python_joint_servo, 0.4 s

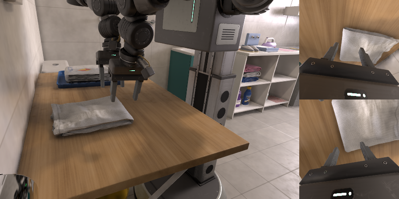R joints 93 11 -104 119 -65 -14 112, 416 -12 93, 10 25 -96, 99 -12 7, 65. L joints 91 32 -102 123 -65 -7 82, 433 128 94, 3 -26 -96, 99 -11 6, 64. Torso joints 727. Base. Camera 675 651 318, -50 -78 -37, -85 53 5
right.servo_j([1.616, 0.192, -1.808, 2.077, -1.131, -0.237, 1.947])
right.gripper.move(0.065)
left.servo_j([1.591, 0.551, -1.779, 2.144, -1.127, -0.126, 1.432])
left.gripper.move(0.064)
torso.move(0.727)
base.move(0.000, 0.000, 0.000)

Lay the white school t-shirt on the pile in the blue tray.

right.servo_j([1.593, 0.189, -1.820, 2.076, -1.125, -0.267, 1.940])
right.gripper.move(0.062)
left.servo_j([1.564, 0.552, -1.788, 2.153, -1.116, -0.170, 1.427])
left.gripper.move(0.061)
